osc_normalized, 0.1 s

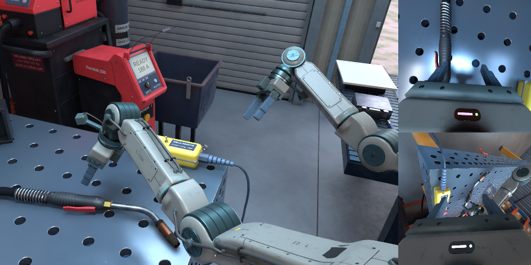R 761 8 200, -15 72 -67, -84 27 47, 85. L 838 471 83, 29 36 -89, 79 -61 1, 80. Camera 42 602 682, 74 -43 -52, -47 -88 6

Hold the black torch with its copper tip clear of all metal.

[0.000, 0.000, 0.000, 0.000, 0.000, 0.000, -0.54, -0.020, 0.090, -0.019, 0.014, -0.002, 0.019, -0.45]
